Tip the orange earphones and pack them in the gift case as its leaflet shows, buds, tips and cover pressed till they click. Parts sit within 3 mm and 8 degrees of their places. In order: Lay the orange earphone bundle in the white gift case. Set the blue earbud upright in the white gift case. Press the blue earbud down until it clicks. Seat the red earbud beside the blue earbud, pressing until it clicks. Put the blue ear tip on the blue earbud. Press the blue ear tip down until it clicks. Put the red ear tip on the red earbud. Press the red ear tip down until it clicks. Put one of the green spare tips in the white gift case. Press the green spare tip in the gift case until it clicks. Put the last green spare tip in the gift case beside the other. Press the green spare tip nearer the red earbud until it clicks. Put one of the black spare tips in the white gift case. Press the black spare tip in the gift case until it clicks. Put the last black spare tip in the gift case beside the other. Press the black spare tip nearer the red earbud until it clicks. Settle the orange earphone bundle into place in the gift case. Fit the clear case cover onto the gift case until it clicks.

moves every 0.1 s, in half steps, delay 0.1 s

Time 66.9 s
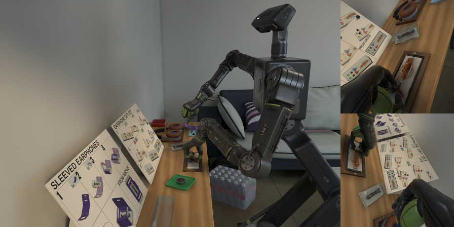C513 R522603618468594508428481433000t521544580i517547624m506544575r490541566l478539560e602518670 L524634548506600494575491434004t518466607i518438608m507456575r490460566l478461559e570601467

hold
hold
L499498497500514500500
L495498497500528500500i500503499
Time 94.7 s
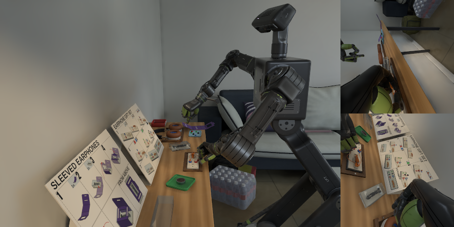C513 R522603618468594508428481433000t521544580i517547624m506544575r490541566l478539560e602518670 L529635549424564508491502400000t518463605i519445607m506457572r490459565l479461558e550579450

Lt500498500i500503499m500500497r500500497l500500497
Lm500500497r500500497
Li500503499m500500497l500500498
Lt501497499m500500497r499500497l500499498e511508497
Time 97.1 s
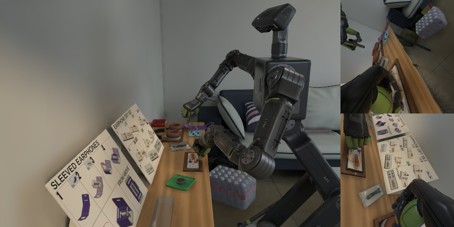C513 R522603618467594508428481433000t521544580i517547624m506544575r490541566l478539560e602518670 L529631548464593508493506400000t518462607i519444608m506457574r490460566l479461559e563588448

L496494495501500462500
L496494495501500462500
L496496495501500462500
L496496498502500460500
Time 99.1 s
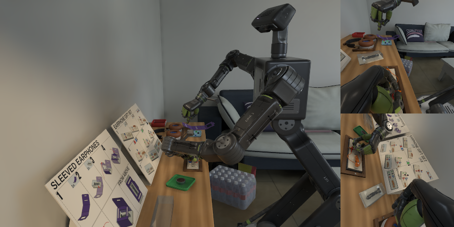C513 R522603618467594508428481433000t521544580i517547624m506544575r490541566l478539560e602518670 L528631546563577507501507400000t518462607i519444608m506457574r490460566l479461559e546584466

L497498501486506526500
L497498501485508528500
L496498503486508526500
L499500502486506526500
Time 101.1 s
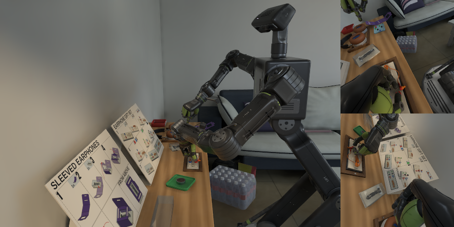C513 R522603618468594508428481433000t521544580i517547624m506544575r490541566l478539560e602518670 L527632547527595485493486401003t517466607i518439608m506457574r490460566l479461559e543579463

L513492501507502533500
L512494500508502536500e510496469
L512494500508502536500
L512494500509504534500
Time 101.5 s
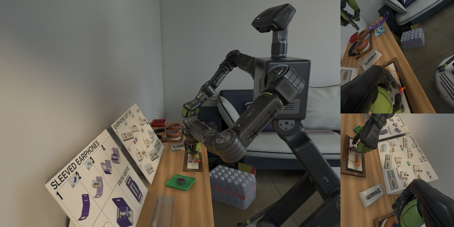C513 R523603618468594508428481433000t521544580i517547624m506544575r490541566l478539560e602518670 L528631547501599490495490401003t517467607i518439608m506457574r490460566l479461559e546579456

L512496500507504533500
L510498499506502535500
L512498500508502536500
L512498500508504536500
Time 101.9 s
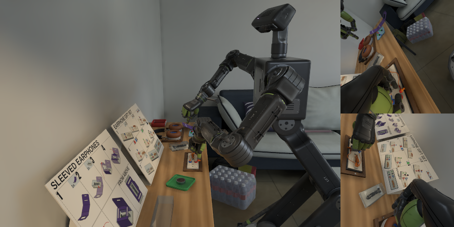C513 R522603618467594508428481433000t521544580i517547624m506544575r490541566l478539560e602518670 L529630548475597495495494400003t517467607i518439608m506457574r490460566l479461559e551581452

L512500500506502535500
L512500500506502535500
L511502501509502534500
L510502499508504536500
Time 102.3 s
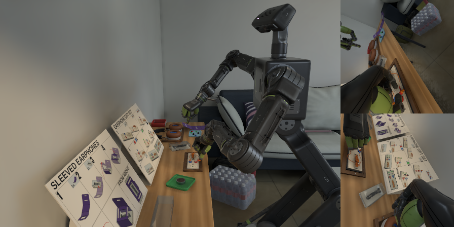C513 R522603618467594508428481433000t521544580i517547624m506544575r490541566l478539560e602518670 L530630548451587501494498400003t517467607i518439608m506457574r490460566l479461559e558586449

L510502499508504536500
L510504499508502536500
L512504500508502536500
L512502500507502533500
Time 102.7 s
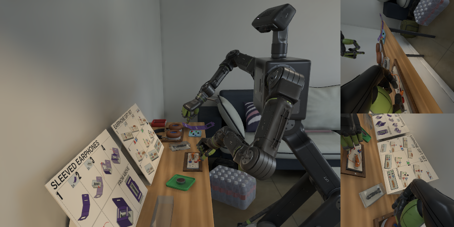C513 R522603618467594508428481433000t521544580i517547624m506544575r490541566l478539560e602518670 L531631549430571506492501400003t517467607i518439608m506457574r490460566l479461559e569591447

L507500499504502523500
hold
hold
hold
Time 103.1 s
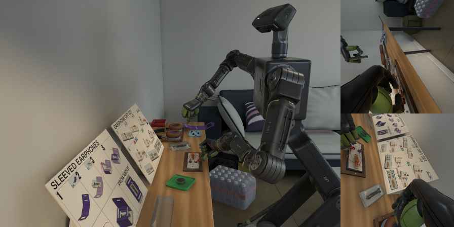C513 R522603618467594508428481433000t521544580i517547624m506544575r490541566l478539560e602518670 L532630549423564508491502400003t517467607i518439608m506457574r490460566l479461559e573593446

hold
hold
L496506498
L489514499
L487514499
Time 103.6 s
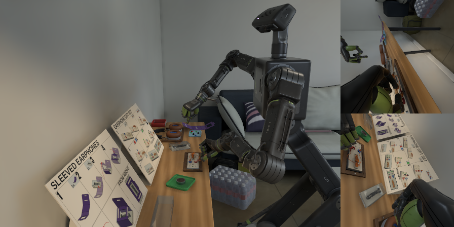C513 R522603618467594508428481433000t521544580i517547624m506544575r490541566l478539560e602518670 L531632549424564508491502400003t517467607i518439608m506457574r490460566l479461559e573593446

L488512500
L493510501
L494506499
L496502498
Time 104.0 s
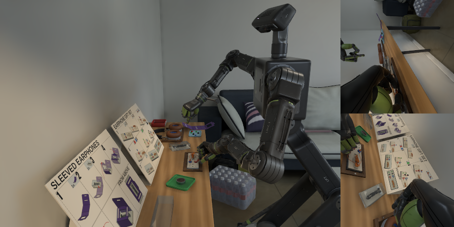C513 R522603618467594508428481433000t521544580i517547624m506544575r490541566l478539560e602518670 L529635549424564508491502400003t517467607i518439608m506457574r490460566l479461559e573594447

hold
hold
L501500498t500499500i500501500
Lt501497499i501503499m500500499r500500499l500500499
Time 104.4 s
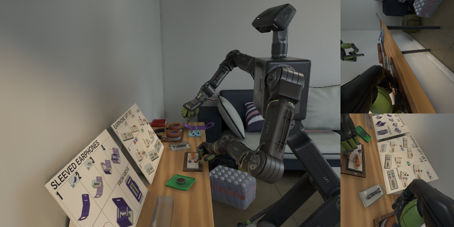C513 R522603618467594508428481433000t521544580i517547624m506544575r490541566l478539560e602518670 L528635549424564508491502400003t517467606i518439608m506457574r490460566l479461559e572594447

Lt501496498i501504498m500500497r500500497l501500497
Lt501498499i500502499
Lm500500497r500500497l500500498
Lm500500497l500499498
Lr500499498
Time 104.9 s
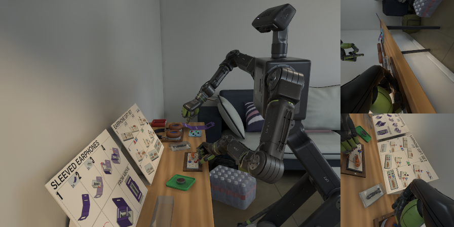C513 R522603618467594508428481433000t521544580i517547624m506544575r490541566l478539560e602518670 L528635549424564508491502400000t518464605i519442607m507457570r490460562l479461556e572594447

Lt500499500i500501500m500499498
hold
L501496498
L501492498
L501488498i500501500
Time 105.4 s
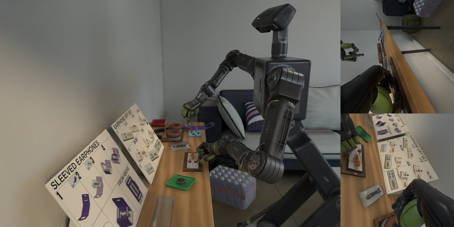C513 R522603618467594508428481433000t521544580i517547624m506544575r490541566l478539560e602518670 L528635549424564508491502400000t518463605i519443607m507456568r491459561l479460555e572594447

L501486498
L501488498t500499500
hold
hold
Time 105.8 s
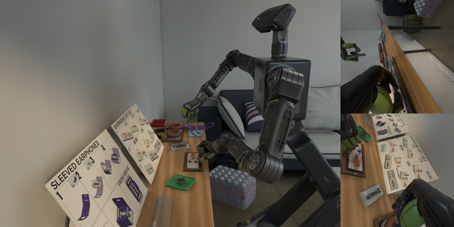C513 R522603618467594508428481433000t521544580i517547624m506544575r490541566l478539560e602518670 L528632549424564508491502400000t518463605i519443607m507456568r491459561l479460555e572593447

Li500501500
hold
L501496498500500491500
L499494497500500475500t500499500
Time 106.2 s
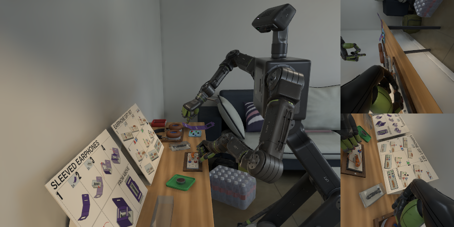C513 R522603618467594508428481433000t521544580i517547624m506544575r490541566l478539560e602518670 L529633549424565508491502400000t518463605i519443607m507456568r491459561l479460555e571593447

L497492496500500466500
L497492496501500462500
L497492496501500462500
L498492495501500462500i500502499
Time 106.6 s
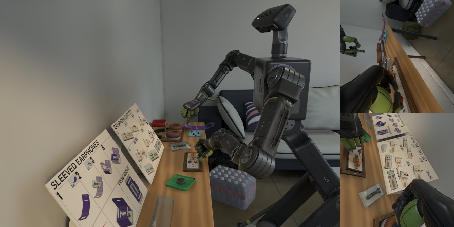C513 R522603618467594508428481433000t521544580i517547624m506544575r490541566l478539560e602518670 L529632549442581508492504400000t518463606i519443607m507456568r491459561l479460555e561586446

L498494495501500462500
L497494496502500460500
L497496496502500460500
L497496496501500462500t500498499e461462504
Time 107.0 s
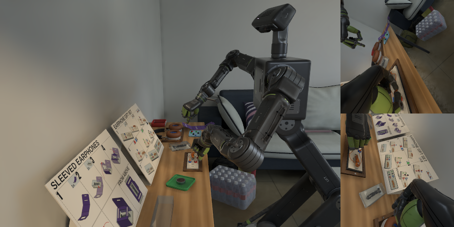C513 R522603618467594508428481433000t521544580i517547624m506544575r490541566l478539560e602518670 L529631548468594508494507400000t518463606i519444607m507456568r491459561l479460555e552579446

L497494496501500462500
L496494495501500462500
L497496496502500460500
L497498496502500460500
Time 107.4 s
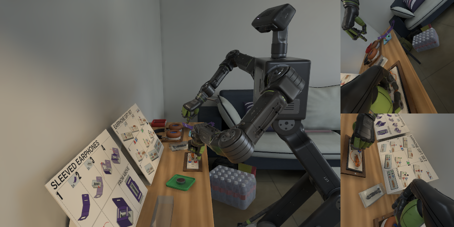C513 R522603618467594508428481433000t521544580i517547624m506544575r490541566l478539560e602518670 L529631548496600509496508400000t517462605i519444607m507456568r491459561l479460555e546573448

L497496496502500462500
L497496496502500462500
L497498496501500462500r499500499
L499498497501500462500l500500499
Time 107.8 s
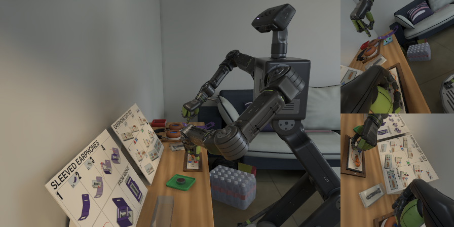C513 R522603618467594508428481433000t521544580i517547624m506544575r490541566l478539560e602518670 L529631547524596510499510401000t517462605i519444607m507456568r490459561l479460555e544573452

L497498496501500462500
L497498496501500462500m500500499r500499499
L497502496500500466500
L495506497500500470500
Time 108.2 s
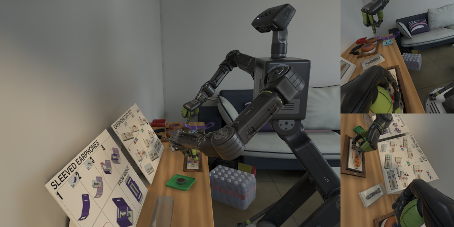C513 R522603618467594508428481433000t521544580i517547624m506544575r490541566l478539560e602518670 L529630547551586510502511401000t517462605i519444607m507456567r490459560l478460554e543576458

L496506498500500479500i500502499
L498502499
Lm500500499r500500499l500500499
Lt501498499
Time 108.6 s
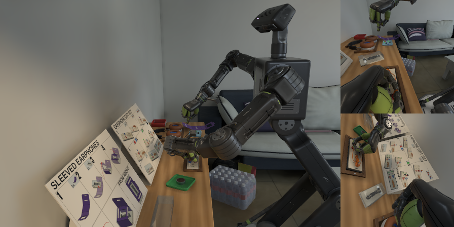C513 R522603618468594508428481433000t521544580i517547624m506544575r490541566l478539560e602518670 L528631547561579510503510401000t517462605i519444607m507456567r490458559l478460554e542577462

Li501503499
hold
Lt500497499
Li500502499m500500499r500499499
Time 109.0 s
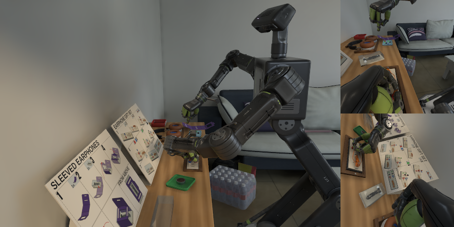C513 R522603618467594508428481433000t521544580i517547624m506544575r490541566l478539560e602518670 L528631547561579510503510401000t518462605i519445607m507456566r490458559l478460553e542577461

L501500498500498496500
L497504496498494487500t500497499l500499499
L497508496496492486500
L499508497
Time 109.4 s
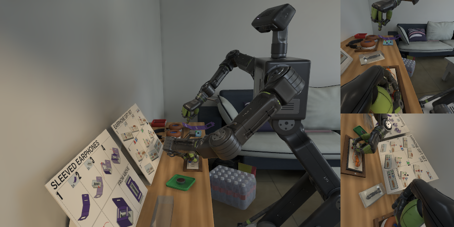C513 R522603618467594508428481433000t521544580i517547624m506544575r490541566l478539560e602518670 L528632547565576511506509401000t518461605i519445607m507456565r490458558l478459552e543578463

L499506497l501500500
L498504499
L498504499t500498499m500500501
Lr500501501l500501501
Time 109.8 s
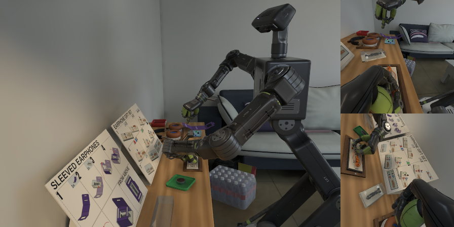C513 R523603618467594508428481433000t521544580i517547624m506544575r490541566l478539560e602518670 L528633547566574511508508401000t518461605i519445607m507456565r490457557l479459552e543579464

hold
hold
L499500497500500504500
L498498499501500507500
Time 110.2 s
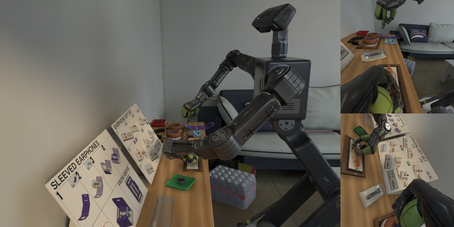C513 R522603618467594508428481433000t521544580i517547624m506544575r490541566l478539560e602518670 L528633547565575511508508401000t518461605i519445607m507456566r490458558l478460553e543578463

L498498499500500509500l501499500
L496496498501500510500
L495496497501500510500
L495498497501500510500
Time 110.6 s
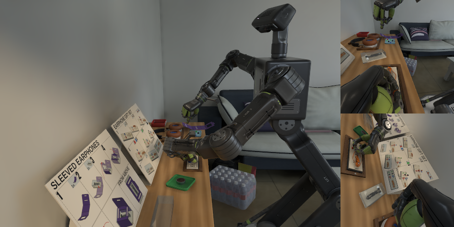C513 R522603618467594508428481433000t521544580i517547624m506544575r490541566l478539560e602518670 L527632547561579512507509401000t518461605i519445607m507456566r490458559l479459553e543578461

L496498500501500510500
L496498500501500510500
L496498498500498509500
L496498498501498507500
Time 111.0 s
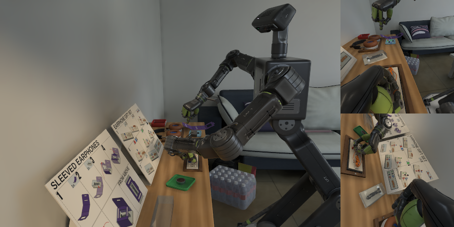C513 R522603618467594508428481433000t521544580i517547624m506544575r490541566l478539560e602518670 L526632547555582512506510401000t518461605i519445607m507456566r490458559l479459553e543577460

L498496499
Lt500499500m500500501l500501501
L505494498r500500501
L508496498t500502502i500498502m500500504r500501504l500501503
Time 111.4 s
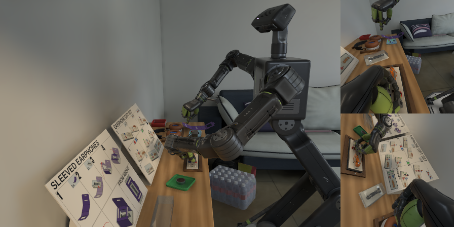C513 R522603618468594508428481433000t521544580i517547624m506544575r490541566l478539560e602518670 L526632547553584513507511401000t518460605i519446606m507456566r490458559l479459554e543577459

hold
L504498497
Lm499500505r500500502l500500502
Lr500500502
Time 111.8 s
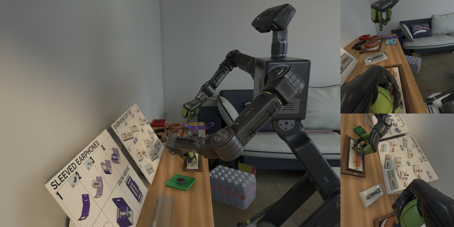C513 R522603618467594508428481433000t521544580i517547624m506544575r490541566l478539560e602518670 L526632547553584513507511401000t518461607i519444608m507456570r490459562l478460556e543577459

Lr500500502l500500502
Lm500500501r500500502
hold
Ll501500501
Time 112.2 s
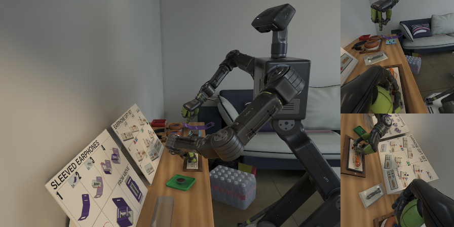C513 R522603618467594508428481433000t521544580i517547624m506544575r490541566l478539560e602518670 L527632547553584513507511401000t518462607i519444608m506456574r490459565l478460558e544577459

hold
Ll501501501
hold
hold
